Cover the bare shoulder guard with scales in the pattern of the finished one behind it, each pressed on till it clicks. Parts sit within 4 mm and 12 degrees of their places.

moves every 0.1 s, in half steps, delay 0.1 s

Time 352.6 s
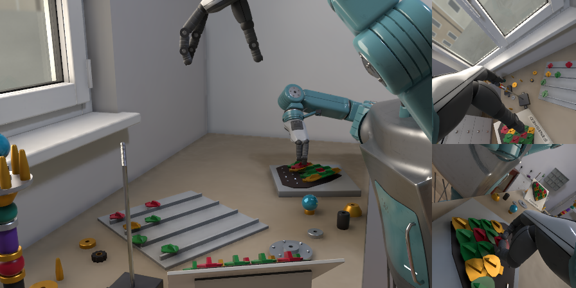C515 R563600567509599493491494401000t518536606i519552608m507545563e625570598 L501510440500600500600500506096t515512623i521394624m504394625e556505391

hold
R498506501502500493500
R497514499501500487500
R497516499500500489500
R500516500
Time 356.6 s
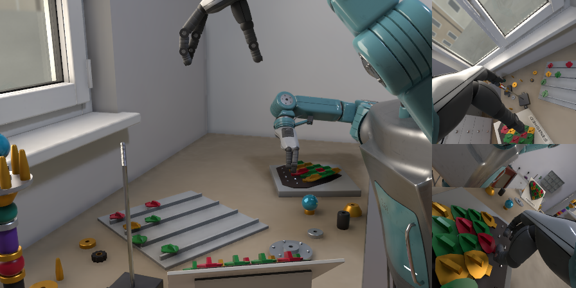C515 R553603563504599490491490401013t517526612i518564608m506543574e620569600 L501511440500600500600500506096t515512623i521394624m504394625e556505391

R429454450500512500500t501504495
R410478438500514500500t501505494
R405492436500516500500
R404498434498518501500
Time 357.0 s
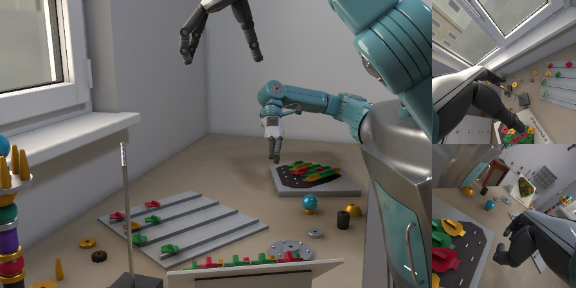C515 R538594552504599490482490402010t517529607i518564608m506543574e606564603 L501510440500600500600500506096t515512623i521394624m504394625e556505391

R404502434498520501500
R404502434501520502500
R404502434501520502500
R404502434501520502500e408472478
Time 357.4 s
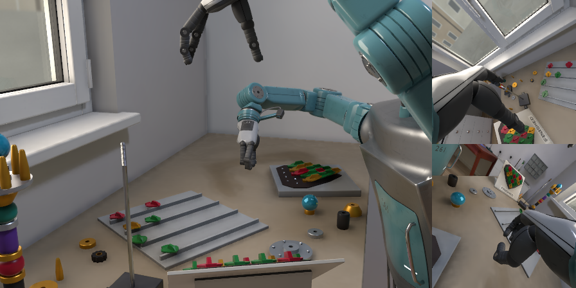C515 R518594539502599489469491405009t517530606i518564608m506543574e586559602 L501510440500600500600500506096t515512623i521394624m504394625e556505391

R404502434501522502500
R402500435501522504500
R402502435501522502500
R402502435501522502500
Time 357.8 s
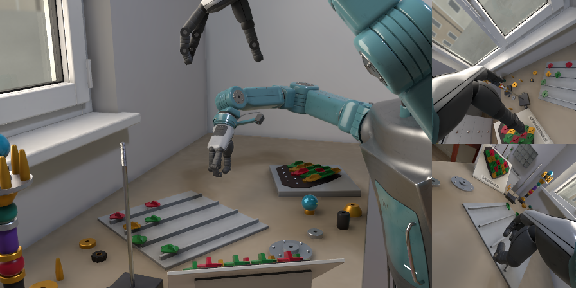C515 R499594525501599490456491411009t517530606i518564608m506543574e566554596 L501510440500600500600500506096t515512623i521394624m504394625e556505391

R405500436501522502500
R405500436501522502500e421480434
R402500435501522502500e428480429
R402502435501520504500e429484420
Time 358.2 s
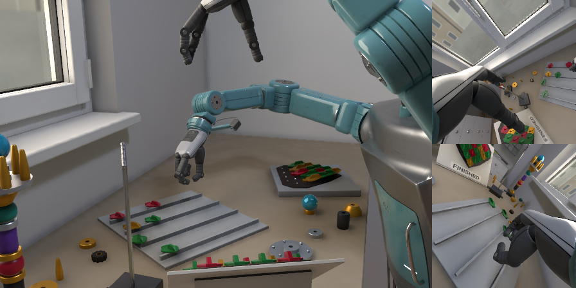C515 R479594511499600490443492418009t517530606i518564608m506543574e548550583 L501510440500600500600500506096t515512623i521394624m504394625e556505391

R402502435501520502500e435492416
R403506437501520502500e436500407
R403512437501518502500e442506398
R411524442501516504500
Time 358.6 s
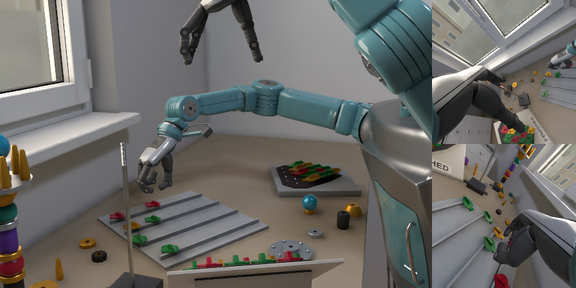C515 R459595497498600491432492427009t517530606i518564608m506543574e534548565 L501510440500600500600500506096t515512623i521394624m504394625e556505391

R428540453501512504500
R450548470501510502500
R473546487
R489534498501504502500
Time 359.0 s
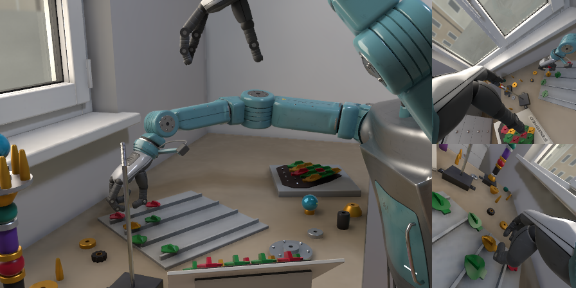C515 R446603488497600491427491433009t517530606i518564608m506543574e526553547 L501510440500600500600500506096t515512623i521394624m504394625e556505391

hold
hold
hold
R510508492498500501500i500497500
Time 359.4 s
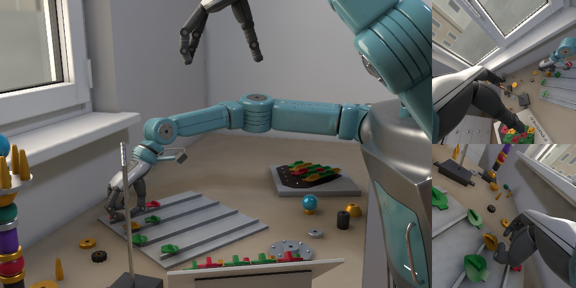C515 R445606488496600491426491433009t517530606i518564608m506543574e525556546 L501510440500600500600500506096t515512623i521394624m504394625e556505391

R521516483494498500500t500503500i501494500
R521520483491498499500
R517516489493498498500t500504500i501494499
R509510495i500494499
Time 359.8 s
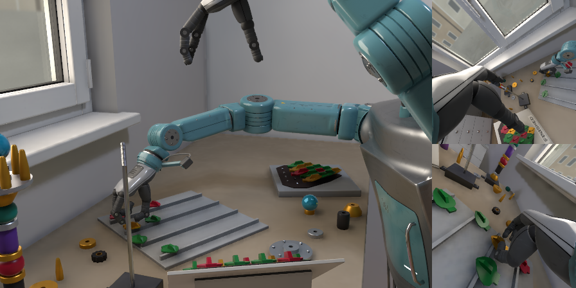C515 R448609485496599487427488433004t517532606i518559608m506543574e526557548 L501510440500600500600500506096t515512623i521394624m504394625e556505391

R505504496t500503500i500495500
R501502497t500503500i500495500
Rt500503500
Rt500499500i500499500
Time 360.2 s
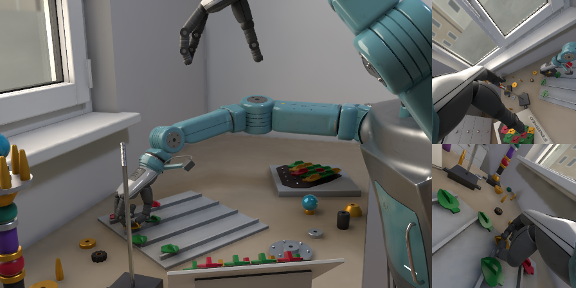C515 R449610484496599486427488433000t517536607i519554608m506543574e526558549 L501510440500600500600500506096t515512623i521394624m504394625e556505391

Rt500500498i500498498m500500499
Rt501503498i501496497m500500497
R500496500t501505497i501495496
R500488500i501496498m500500497
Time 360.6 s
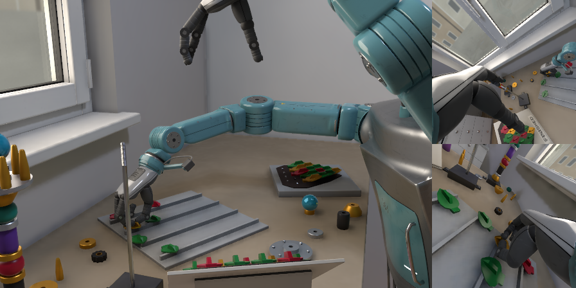C515 R449610484496599486427488433000t518536606i519553607m506543572e526558549 L501510440500600500600500506096t515512623i521394624m504394625e556505391

R503472501500498500500t501505498i501495498m500500497e503480503
R506454504500496500500m500500497
R523444515500494500500m500500497
R546444531500492500500t501506497i501495497m500500497
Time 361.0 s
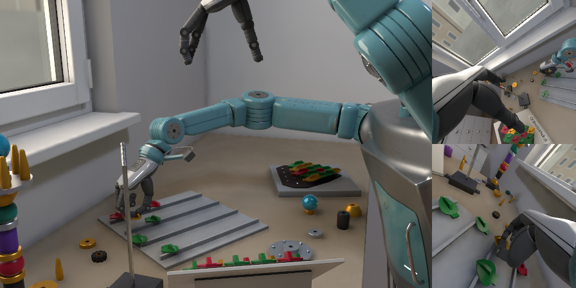C515 R450603485497599486428488431000t518536606i519552608m506544569e526554550 L501510440500600500600500506096t515512623i521394624m504394625e556505391

R569456546502488499500
R583474554501486497500m500500497e546480585
R589488558501484497500e555486588
R592498561501484497500
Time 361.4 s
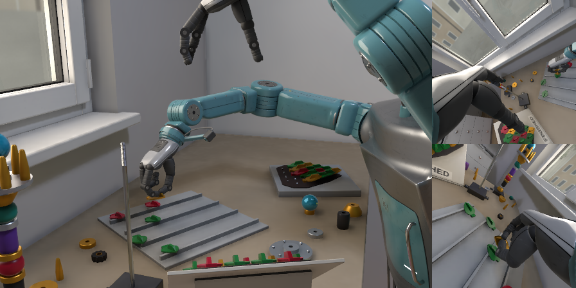C515 R465595495498599487434489426000t518536606i520552608m506544565e533549564 L501510440500600500600500506096t515512623i521394624m504394625e556505391

R594500560501482497500m500501498
R594502560501480497500
R594500560501480497500
R594502560500480496500e571512561
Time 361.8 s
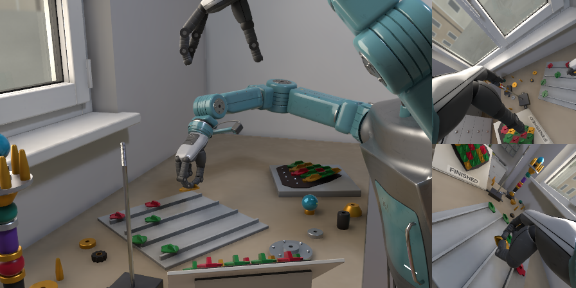C515 R484595507500599488444490418000t518536606i520552608m506545563e546550581 L501510440500600500600500506096t515512623i521394624m504394625e556505391

R594502560500480496500e572512554
R592502561503480497500e574516549
R592500561503480497500e583518547
R594500560501480497500
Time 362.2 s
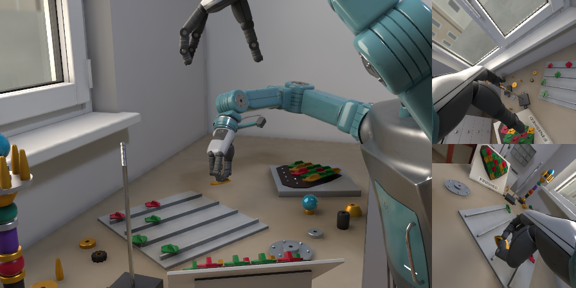C515 R504595520503599489456491411000t518536606i520552608m506545563e562553593 L501510440500600500600500506096t515512623i521394624m504394625e556505391

R594502560500478496500
R593502563502478495500
R592502561503480497500
R594502560501482497500
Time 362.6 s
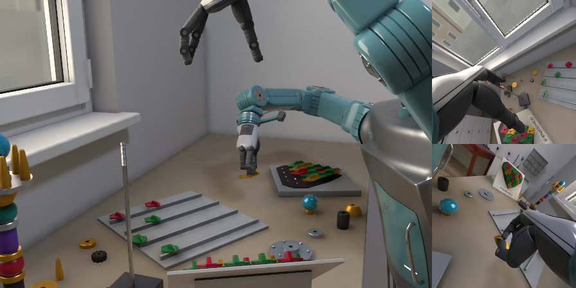C515 R523595532506599490469493405000t518536606i520552608m506545563e580558601 L501510440500600500600500506096t515512623i521394624m504394625e556505391

R594500560501482497500
R595500562503482497500
R592502561503482497500e592530499
R592504561500484496500e588536490
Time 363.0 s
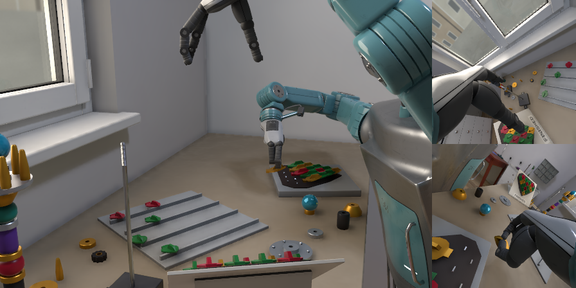C515 R543595545507599493481494402000t518536606i520552608m506545563e600563603 L501510440500600500600500506096t515512623i521394624m504394625e556505391

R589506558500486496500
R580510551501488497500
R557516538
R532526522501496497500
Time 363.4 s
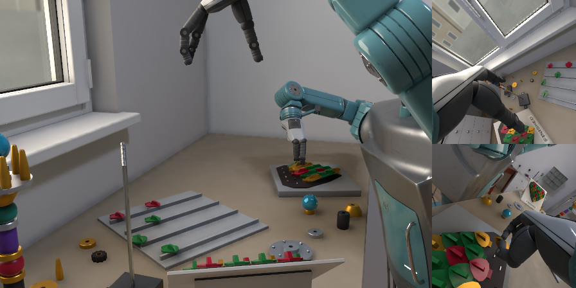C515 R560597556509599493489494401000t518536606i520552608m506545563e618570600 L501510440500600500600500506096t515512623i521394624m504394625e556505391

R512526508
hold
hold
hold
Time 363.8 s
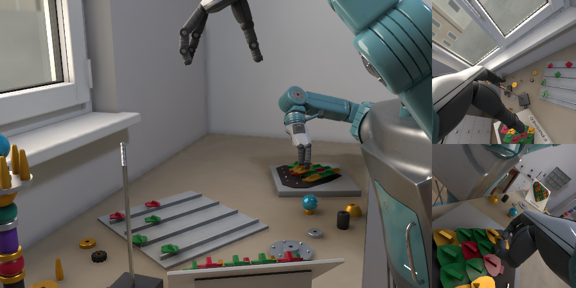C515 R562601558510599494491495401000t518536606i520552608m506545563e623571598 L501510440500600500600500506096t515512623i521394624m504394625e556505391

R500506500
R499512498
R499514498
R500514500
R498512501
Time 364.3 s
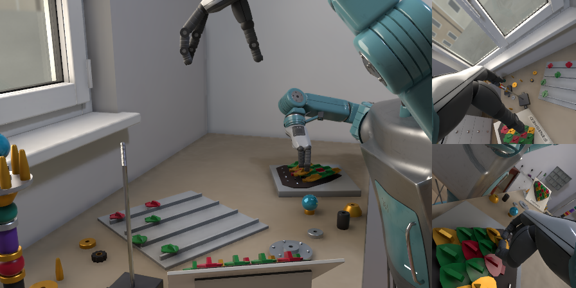C515 R562602557510599494491495401000t518536606i520552608m506545563e624570598 L501510440500600500600500506096t515512623i521394624m504394625e556505391

R500510500
R500508500
R502508499
hold
